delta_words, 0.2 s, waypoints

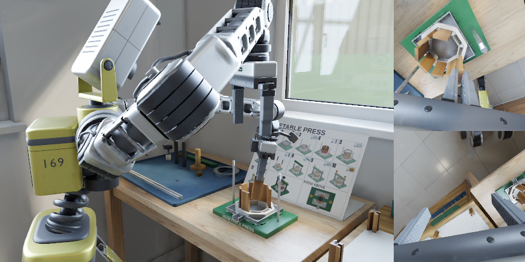R 105 131 639, 0 100 0, -29 0 96, 110. L 192 366 963, -14 99 1, -7 0 -100, 7. Base. Camera 535, 0 22 98, 100 2 0

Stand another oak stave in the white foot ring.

R right 0 L down 26 away 1 tipaway 0 close 7 B500500500
